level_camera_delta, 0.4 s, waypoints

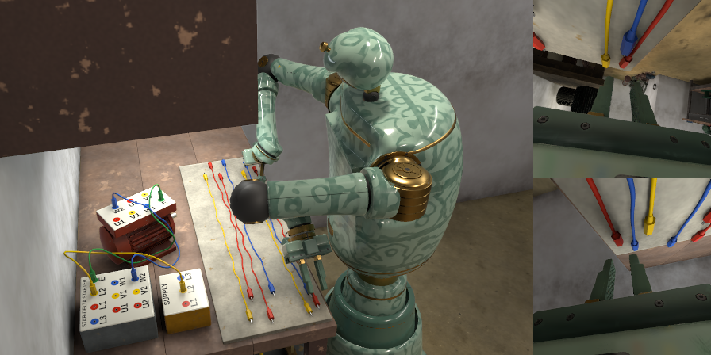R -42 960 1525, -20 65 74, -97 0 -26, 22. L 120 960 939, 24 64 -73, 94 1 33, 25. Base. Camera 1020, 0 56 83, 100 0 0

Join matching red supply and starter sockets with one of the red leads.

R502530498500500500501 L499531501500499498500
